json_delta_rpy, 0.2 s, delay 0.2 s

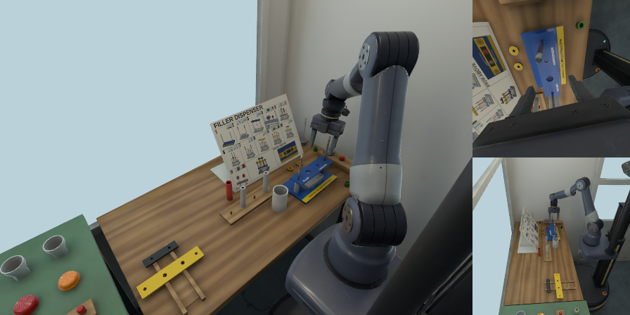R 385 -275 180, -3 19 -98, -99 -17 0, 69. Base. Camera -45 483 778, 62 -49 -62, -64 -77 -3

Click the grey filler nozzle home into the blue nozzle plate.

{"arm": {"position": {"x": 0.6, "y": -40.5, "z": 16.9}, "rotation": {"roll": -1.8, "pitch": -0.4, "yaw": 4.2}}}
